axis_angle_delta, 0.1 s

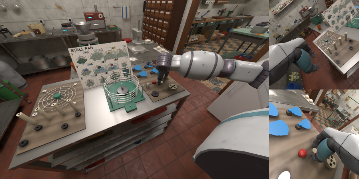R 586 -534 29, -1 0 -100, 36 -93 -1, 29, tips 22 33 153, 30 83 154, 6 82 154. L 620 439 283, 1 -1 -100, -93 38 -1, 18, tips 21 -31 153, 23 -84 155, 9 -54 93. Base. Head -33 45. Camera 226 -44 496, 60 -39 -70, -54 -84 0

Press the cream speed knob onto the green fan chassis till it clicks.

right position: -0.1 0.1 -0.1; gripper: 2.4; thumb: 0.0 0.2 0.0; index: 0.0 -0.2 0.0; middle: 0.0 -0.1 0.0
left position: 0.0 0.0 0.0; gripper: 1.8; thumb: 0.0 0.0 0.0; index: 0.0 0.0 0.0; middle: 0.0 0.0 0.0
base: 0.0 0.0 0.0
